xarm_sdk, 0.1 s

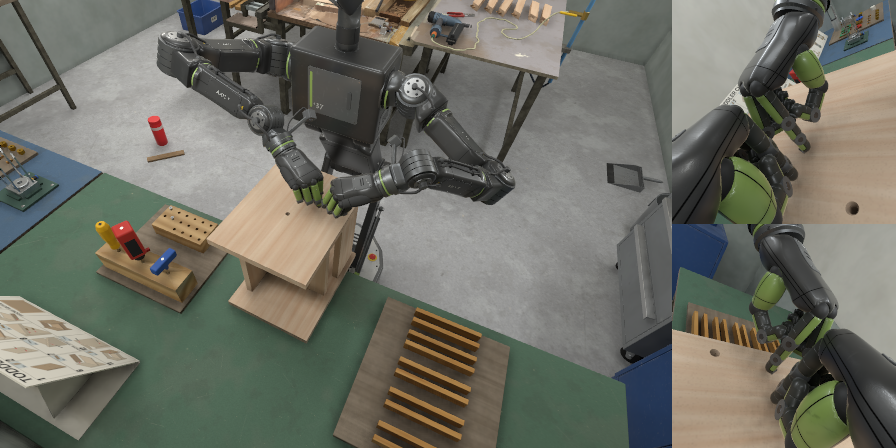R 447 122 1122, 9 33 -94, 47 82 33, 0, tips 21 44 80, 17 48 124, 6 44 75, -10 40 66, -23 38 60. L 450 165 1125, 10 -34 -94, -50 80 -34, 0, tips 21 -44 80, 18 -47 124, 6 -44 75, -10 -40 67, -22 -39 59. Base. Camera 995 379 1778, -60 -22 -77, -41 91 6
right.set_servo_cartesian([447.2, 122.1, 1121.8, 160.5, -4.6, 152.1])
right.set_gripper_position(0)
right.move_thumb(21.3, 44.2, 80.2)
right.move_index(17.2, 47.6, 124.5)
right.move_middle(6.4, 44.0, 74.6)
right.move_ring(-10.0, 40.0, 66.0)
right.move_little(-22.7, 38.4, 59.7)
left.set_servo_cartesian([450.4, 165.3, 1124.7, -160.2, -5.1, -150.0])
left.set_gripper_position(0)
left.move_thumb(20.7, -43.9, 80.3)
left.move_index(17.6, -46.8, 124.2)
left.move_middle(5.8, -43.8, 75.0)
left.move_ring(-10.1, -39.8, 66.5)
left.move_little(-22.1, -38.9, 59.4)
base.move(0.0, 0.0, 0.0)

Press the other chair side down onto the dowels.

right.set_servo_cartesian([447.9, 136.3, 1102.9, 160.5, -4.5, 152.1])
right.move_thumb(21.3, 44.6, 80.1)
right.move_index(17.1, 47.1, 124.4)
right.move_middle(6.0, 43.8, 74.5)
right.move_ring(-10.7, 40.4, 66.2)
right.move_little(-22.7, 38.4, 59.6)
left.set_servo_cartesian([452.7, 194.6, 1110.6, -160.8, -4.9, -150.4])
left.move_thumb(20.9, -44.8, 80.7)
left.move_index(16.8, -48.4, 124.1)
left.move_middle(5.8, -44.8, 75.0)
left.move_ring(-10.2, -39.8, 66.4)
left.move_little(-21.9, -39.0, 59.8)
base.move(-0.1, 0.0, 0.0)
